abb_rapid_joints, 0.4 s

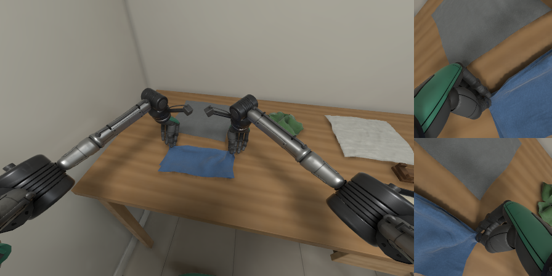R joints 56 12 -55 72 35 -88 48, 545 -29 897, -35 2 -94, 94 -6 -35, 0, tips 15 42 123, 21 54 126, 3 51 125, -13 47 122, -28 49 110. L joints 52 34 -48 78 47 -82 25, 557 208 895, -35 3 -94, -93 7 35, 0, tips 15 -35 123, 21 -47 125, 4 -44 123, -12 -47 122, -28 -50 110. Torso joints 324. Base. Head 7 41. Camera 106 10 1384, 71 9 -70, 12 -99 -1
T_ROB_R: MoveAbsJ [55.9,12.2,-55.2,72.2,35.0,-87.7,48.0], vmax, fine, tool0;
T_ROB_R: g_MoveTo 0.0;
T_ROB_R: Set_thumb [14.7,42.2,123.1];
T_ROB_R: Set_index [21.5,54.0,126.3];
T_ROB_R: Set_middle [3.3,51.0,124.6];
T_ROB_R: Set_ring [-12.6,47.0,122.0];
T_ROB_R: Set_little [-27.8,48.9,109.5];
T_ROB_L: MoveAbsJ [51.9,33.6,-47.8,77.8,46.7,-81.9,25.2], vmax, fine, tool0;
T_ROB_L: g_MoveTo 0.0;
T_ROB_L: Set_thumb [15.1,-34.6,123.5];
T_ROB_L: Set_index [21.0,-47.2,124.6];
T_ROB_L: Set_middle [3.6,-44.3,123.5];
T_ROB_L: Set_ring [-12.4,-46.9,121.9];
T_ROB_L: Set_little [-28.0,-49.5,109.6];
Set_torso [324.2];
Set_base [0.0,0.0,0.0];
Set_head [7.0,41.4];

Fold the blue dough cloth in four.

T_ROB_R: MoveAbsJ [57.0,10.3,-55.0,66.9,35.6,-86.2,45.9], vmax, fine, tool0;
T_ROB_R: Set_thumb [19.6,73.1,106.0];
T_ROB_R: Set_index [19.2,32.1,115.9];
T_ROB_R: Set_middle [4.9,42.6,120.5];
T_ROB_R: Set_ring [-12.6,47.4,122.0];
T_ROB_L: MoveAbsJ [53.6,30.8,-48.3,72.2,46.8,-81.5,23.1], vmax, fine, tool0;
T_ROB_L: Set_thumb [19.3,-67.0,107.8];
T_ROB_L: Set_index [18.5,-28.8,115.3];
T_ROB_L: Set_middle [5.0,-37.8,119.7];
T_ROB_L: Set_ring [-12.4,-47.2,121.9];
T_ROB_L: Set_little [-27.9,-49.5,109.6];
Set_head [6.8,41.4];
